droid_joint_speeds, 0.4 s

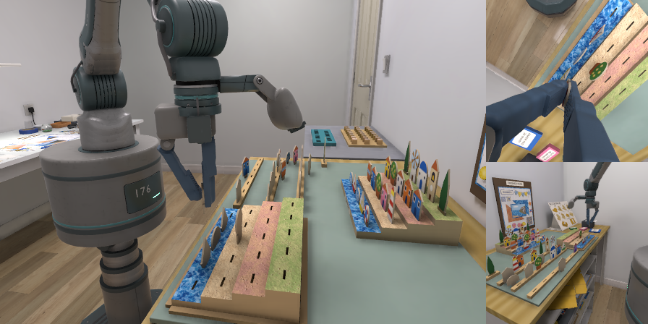R joints 26 36 94 0 51 28, 556 -250 143, -1 1 -100, 80 60 0, 2. Torso joints 170. Base. Camera 822 -616 335, -45 85 -29, 89 46 -3

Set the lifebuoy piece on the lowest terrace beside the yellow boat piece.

[0.15, 0.38, -0.29, -0.02, -0.09, 0.61, 1.00, 0.000, 0.000, 0.000, 0.000]
